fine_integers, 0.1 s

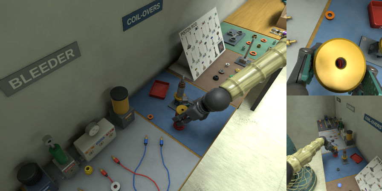R 683 -127 80, 51 8 -86, 15 -99 0, 53. Camera 429 372 818, 48 -47 -74, -71 -70 -1
68319,-12664,7974,-29796,-2264,-8208,5349

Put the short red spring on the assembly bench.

68334,-12607,7849,-29788,-2259,-8214,7785
